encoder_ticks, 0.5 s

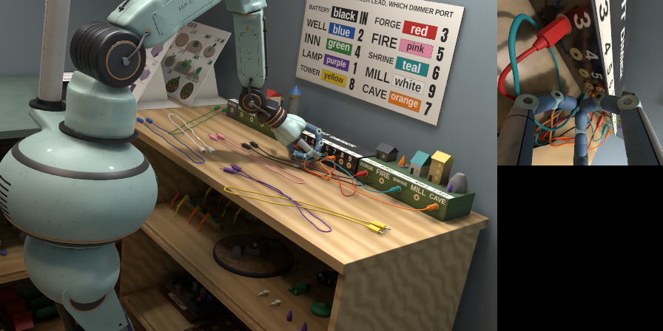R joints -11 48 113 49 -43 16, 602 -5 32, 71 -37 -60, 22 -69 69, 8, tips 0 -14 132, 8 4 130, -11 8 132. Torso joints 311. Base. Camera -437 -1158 539, 54 77 -34, 84 -54 11
1920,2589,3332,2601,1556,2226,8,0,-14,132,8,4,130,-11,8,132,311,0,0,2048

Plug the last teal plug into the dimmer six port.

1934,2599,3343,2503,1528,2283,0,0,-11,130,7,4,130,-7,4,129,311,0,0,2048
